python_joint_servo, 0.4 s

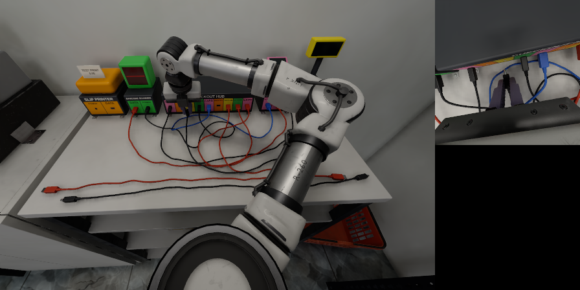R joints 44 108 -80 109 95 -86 64, 747 111 55, 29 2 -96, 6 -100 0, 11. Torso joints 624. Base. Head 0 49. Camera 248 0 428, 66 0 -75, 0 -100 0
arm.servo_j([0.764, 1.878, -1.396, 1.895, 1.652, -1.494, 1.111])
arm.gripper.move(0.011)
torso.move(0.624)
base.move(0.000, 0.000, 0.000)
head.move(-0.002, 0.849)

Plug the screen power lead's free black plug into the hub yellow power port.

arm.servo_j([0.763, 1.875, -1.405, 1.891, 1.639, -1.491, 1.124])
arm.gripper.move(0.000)
head.move(-0.002, 0.846)
